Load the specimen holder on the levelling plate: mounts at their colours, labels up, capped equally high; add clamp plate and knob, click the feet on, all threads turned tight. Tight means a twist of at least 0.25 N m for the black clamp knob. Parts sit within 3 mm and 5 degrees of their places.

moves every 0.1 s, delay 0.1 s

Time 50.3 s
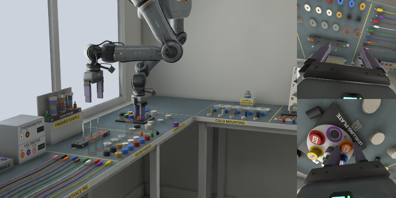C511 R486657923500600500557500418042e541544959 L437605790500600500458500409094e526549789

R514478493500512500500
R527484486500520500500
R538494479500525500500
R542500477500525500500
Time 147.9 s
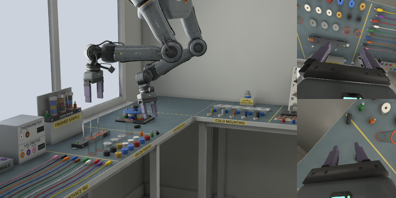C511 R503647875516595472413500450049e567555909 L438605790500600500458500409094e526549789

R513512459493523498500e514493484
R511512470496514499500
R506510483498506500500
hold
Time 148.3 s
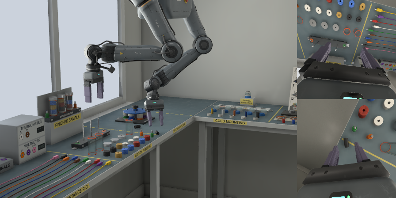C511 R510654857509591459402501481049e572552903 L438605790500600500458500409094e526549789

hold
hold
R501500500
R501502500500500500477
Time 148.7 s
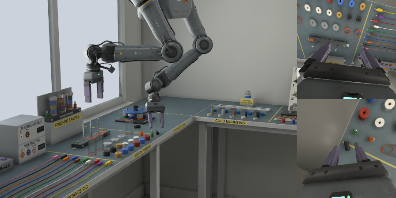C511 R510654856508591459402500482049e572552903 L438605790500600500458500409094e526549789

R500506500
R499509501
R499509501
R500510500500501500500
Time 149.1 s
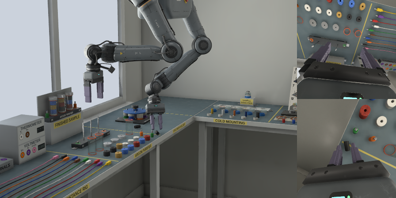C511 R510657856508591459402500482026e571553903 L438605790500600500458500409094e526549789

R501512500
R500509500
R499504501
hold
